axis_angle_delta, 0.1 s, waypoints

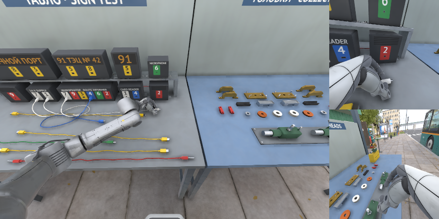R 446 -639 1046, 64 0 -77, 0 -100 0, 14, tips 16 29 122, 18 73 123, 7 47 80, -11 43 71. L 721 49 823, 5 -64 -77, -100 -9 0, 0, tips 18 -38 121, 20 -61 123, 7 -47 73, -11 -44 64. Base. Head 0 46. Camera 134 -2 1434, 69 0 -72, 0 -100 0

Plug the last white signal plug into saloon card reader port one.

right position: 0.0 0.0 0.0; gripper: 1.4; thumb: 0.0 -0.1 -0.1; index: 0.0 0.0 0.0; middle: 0.0 0.0 0.0; ring: 0.0 0.0 0.0
left position: -1.0 0.5 4.8; rotation: -0.13 -0.11 -0.99 0.7; thumb: 0.1 -1.1 -0.3; index: 0.2 1.0 -0.4; middle: 0.0 -0.1 -0.5; ring: 0.0 -0.1 -0.3
base: 0.0 0.0 0.0
head: -0.2 0.0
